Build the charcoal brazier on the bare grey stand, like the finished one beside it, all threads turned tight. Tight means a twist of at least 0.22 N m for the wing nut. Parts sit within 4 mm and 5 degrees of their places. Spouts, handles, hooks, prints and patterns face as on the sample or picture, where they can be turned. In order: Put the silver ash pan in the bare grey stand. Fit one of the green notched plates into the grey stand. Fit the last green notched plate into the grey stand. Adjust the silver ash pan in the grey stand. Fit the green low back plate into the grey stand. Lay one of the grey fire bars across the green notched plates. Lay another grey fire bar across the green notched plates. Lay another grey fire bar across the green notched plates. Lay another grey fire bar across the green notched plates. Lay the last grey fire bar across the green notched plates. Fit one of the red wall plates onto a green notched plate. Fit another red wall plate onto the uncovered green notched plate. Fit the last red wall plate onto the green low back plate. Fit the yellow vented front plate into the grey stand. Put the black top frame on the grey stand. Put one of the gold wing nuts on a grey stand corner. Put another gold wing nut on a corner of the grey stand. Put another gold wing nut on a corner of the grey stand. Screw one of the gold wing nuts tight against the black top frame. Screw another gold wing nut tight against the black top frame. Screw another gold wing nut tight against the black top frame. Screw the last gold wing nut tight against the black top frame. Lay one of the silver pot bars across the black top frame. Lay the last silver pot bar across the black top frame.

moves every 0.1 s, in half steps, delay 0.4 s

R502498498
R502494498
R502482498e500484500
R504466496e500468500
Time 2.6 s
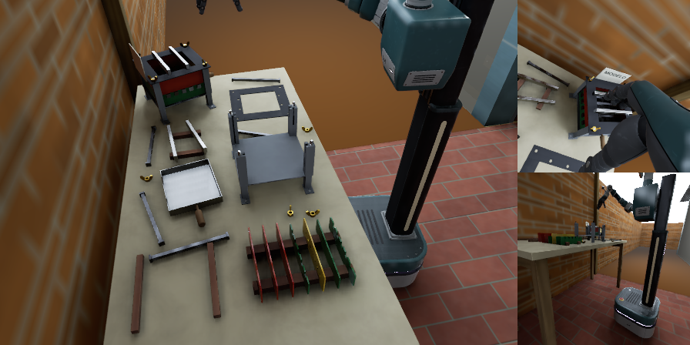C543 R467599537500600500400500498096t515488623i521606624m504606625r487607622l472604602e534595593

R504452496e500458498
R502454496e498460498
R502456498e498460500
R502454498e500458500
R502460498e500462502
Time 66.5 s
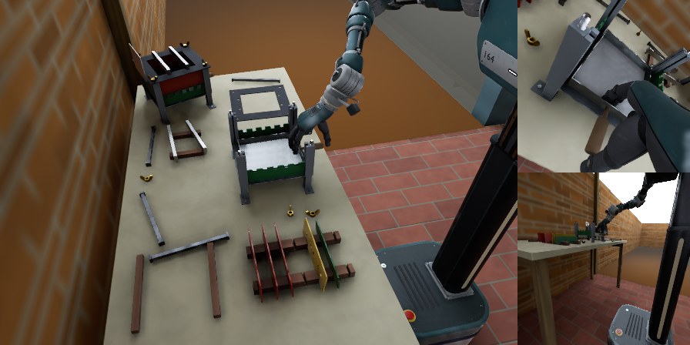C543 R532680464503600500402503481090t515494624i523600625m506599625r490540566l478539560e583597540

Rt500505500i500495500m500495500
Ri500495500
Rt500504500i500495500m500494501
Rt500504500i500495500m500494501
Rt500504500i500495500
Rt500504500i500501500m500495500
Rt500499500m500495500
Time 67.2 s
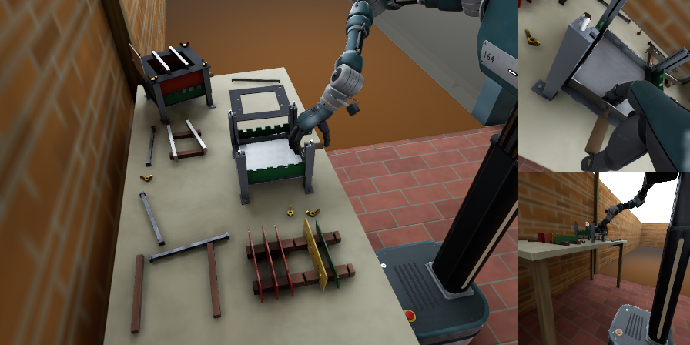C543 R532680464503600500402504481081t515499625i523595625m506596625r490540566l478539560e583597540

Rm500495500
Rt500514500i500492500m500494499r500500499l501500499
Rt501530498i499485500m500488499r500500497l501500497
Rt502542494i499480499m500483497
Rt502540494m500482497r500500497
Rt502540493i499479499m500480497r500500497l500500498
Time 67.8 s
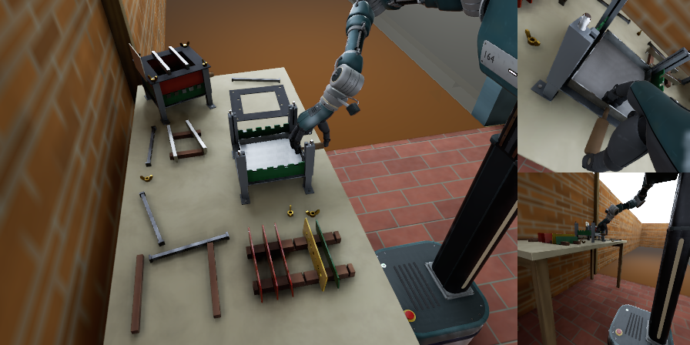C543 R532680464503600500402503481076t515501624i523593625m506591625r490540566l478539560e583597540

Rl501500498
Rr500500497l501501498
Rr500501497l500501498
hold
R498500498t503540494r500501497l500500498
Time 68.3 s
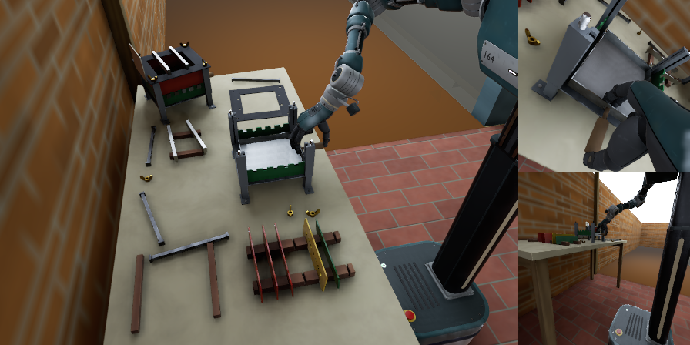C543 R533680464504600500402504481071t515504625i524590625m506590625r490540562l479540556e583597540

R494500498
R490500497500502500500m499480497r500501498l500501498
R490500499
R494500500
Rt503540493r499502499
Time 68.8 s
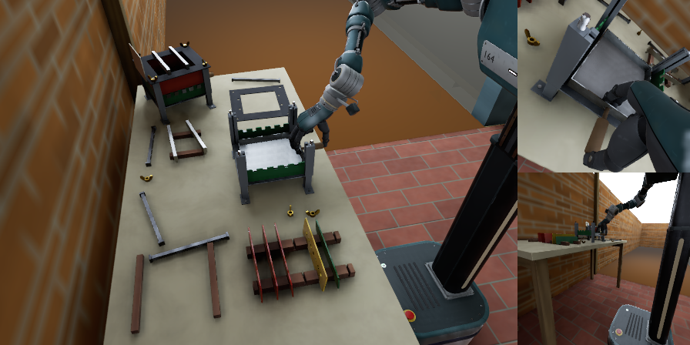C543 R532680464504600500402504481071t515504624i524590625m507590625r490541558l479540553e583597540

hold
hold
Rt502531497i499485500m500485499
Rt501510500i500495500m500495500
Rt500499500i500501500m500501500r500499500
Rt500499500i500501500m500501500
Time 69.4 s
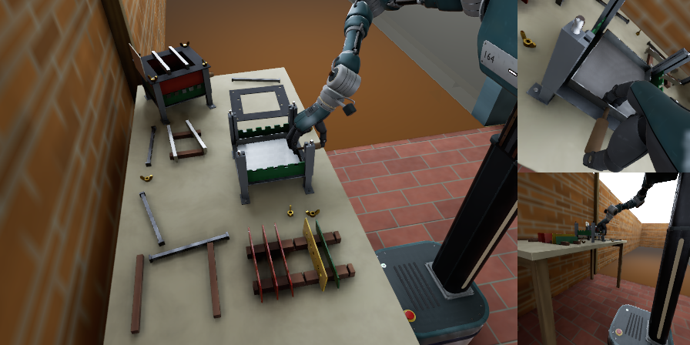C543 R530680464503600500402503482071t515504624i524590625m506590625r490543556l478542551e582597539

Rt500499500i500502500m500502500
Rt500499500i500502500m500502500
Rt500494500i500505500m500506500r500500501l500499501
Rt500492500i500508500m500510500r500499504l500500503
Rt500494500i500505500m500511500l500499503
Rt500498500m500509500r500499507l501498506
Rt500501500
Rr500500504l500500503
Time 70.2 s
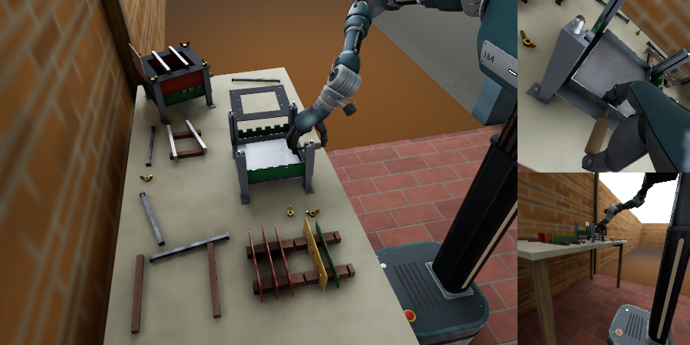C543 R530680464503600500402503482079t515499624i524594625m506593625r490542556l478541551e582597539

Rr500500502l500500502
Rm500500501r500500502
Rm500499501
Rm500498501
Rm500497500l501500500
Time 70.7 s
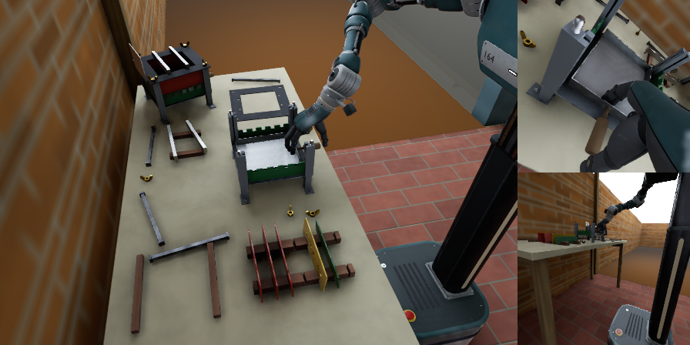C543 R530680464503600500402503482092t515494624i524599625m506604625r490540564l478539558e582597539

R502494498t500505500i500496500m500496500
R502476498t500511500i500490500m500491500
R502456496t500512500i500489500m500488500
R503442488t500512500i500489500m500488500
R504434476t500512500i500503500m500488500e488474499
R504424456t500513500m500488500
R503418442500500502500t500511500m500488500
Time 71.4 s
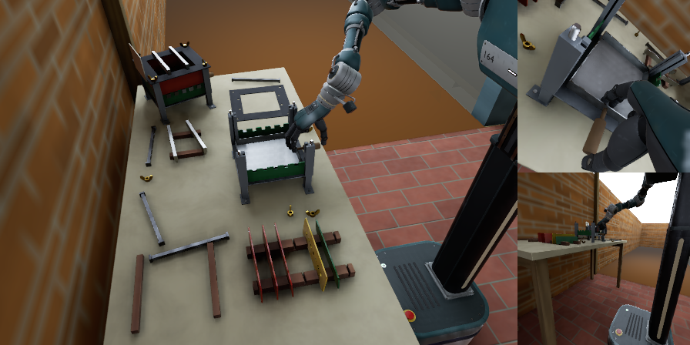C543 R530676464503600500402503482077t515502624i524592626m506597625r490540566l479539559e582597540

R503414436t500509500m500488500
R505422432502500502500t500509500m500488500
R506442422t500509500m500488500
R505470412500500502500t500509500m500489500
R506506406t500504498i499494500m500497498e442520423
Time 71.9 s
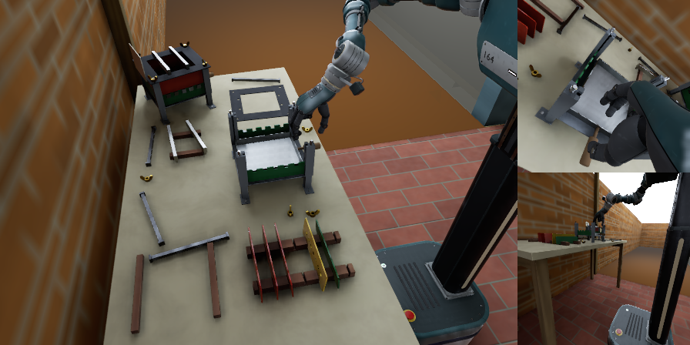C543 R531657454503600500402503482050t515520625i524593626m506578625r490540566l479539559e578592538

R506534404500500502500t500499500i500499500m500498500
R506544406500500504500t500501500i500495500m500498500
R508548406t500500501i500492500
R508548406500500504500t500502500i500489500e473540410
R507548408t500502500i500489500e479536410
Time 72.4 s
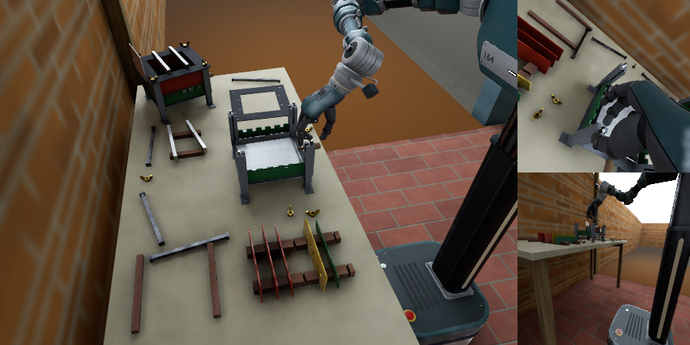C543 R531648434502600500402502482031t515531624i524592626m506563625r490540566l479539559e563594521

R506546406i500488500e487536411
R508548406498500502500i500488500e495536409
R506548406498500504500i500487500e499532410
R505546408500500504500t500504498i500497499m500497499e505532410
R507544412500500504500t502519494i499494498m499491497r500500498l500500498e511530413
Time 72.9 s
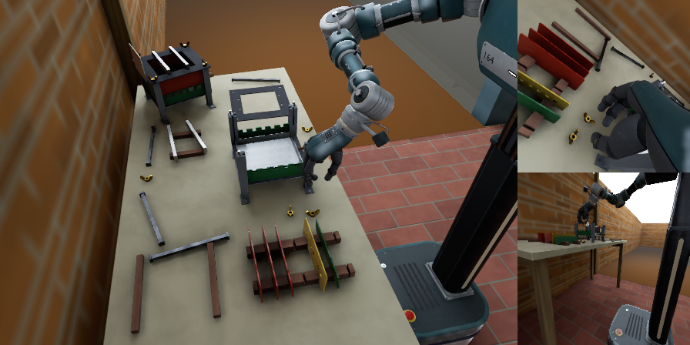C543 R532662407499600500402499482022t515532624i524578626m506561625r490540566l479539559e554605496

R506540422t500499500i500495500m500501500r500499500l500500501e514524423
R505532440t500503499i500495499m500499499r500500499l501500500e513518441
R503520462t499490503i500502501m501505502r500500501l500500501e509510461
R503510482i500501500m500502501
Rt500506498i499495499m500497499r500500499l500500499
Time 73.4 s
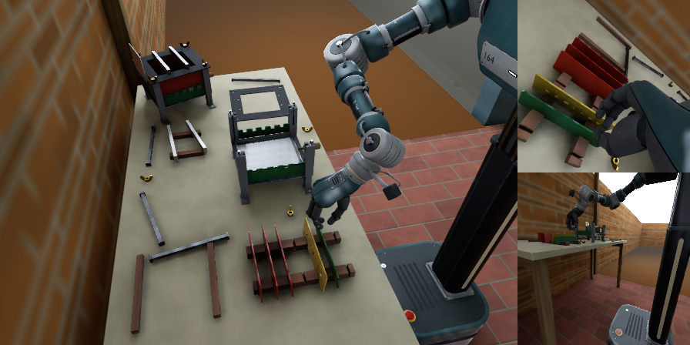C543 R534675382497600500402497482002t516543621i523564624m506556623r490540565l479539558e555613472

R502500500500500502500t500497501i500497501m500501501r500500501l501500500
Ri500499501m500502501r500500501
Rr500500501l500500501
R502502498
R498510498498500500500
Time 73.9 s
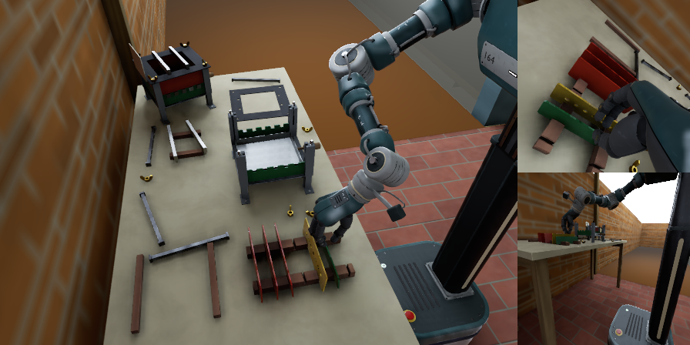C543 R534679375497600500402497482005t515539623i523560624m506558624r490540565l479539559e557616462

R496520496
R498526498
R502528498
R504534500
R506540500
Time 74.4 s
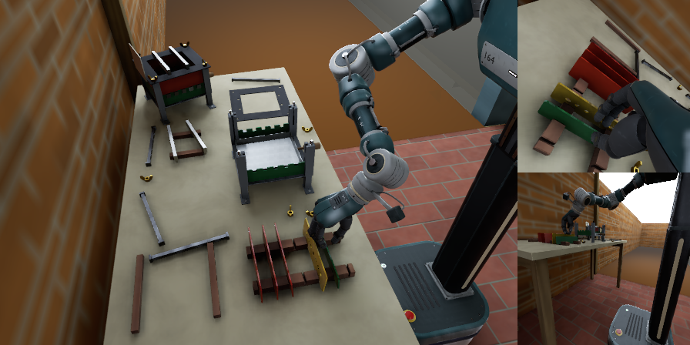C543 R533680375496600499402496482013t515533625i523561626m506561626r490540566l478539560e557616462

Rm501505503
Rm501507504
Rm501508505
Rm501509505
R506530502m501510506
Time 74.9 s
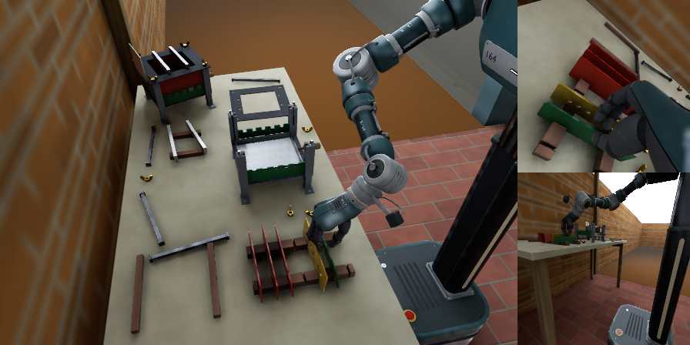C543 R532683375493600498402492483010t515533625i523561626m506556622r490540566l478539560e559618461

R506514502m501510506
R504498502m501510506e493490507
R502484502500498494500
R502474500m501503501
Rm500497498
R506490500m499495497
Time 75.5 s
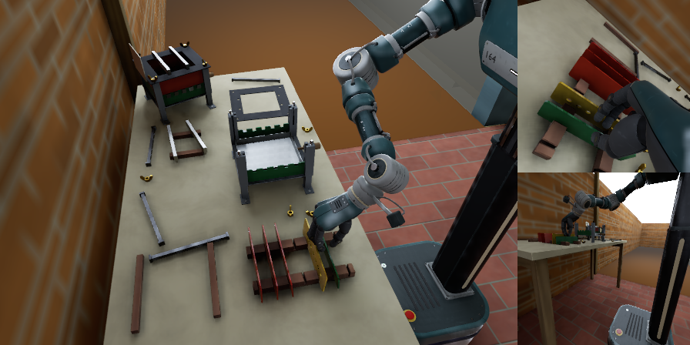C543 R533682375493600499402493483013t515533625i523561626m506560626r490540566l478539560e559619461

Rm499495497
hold
hold
hold
R502500500
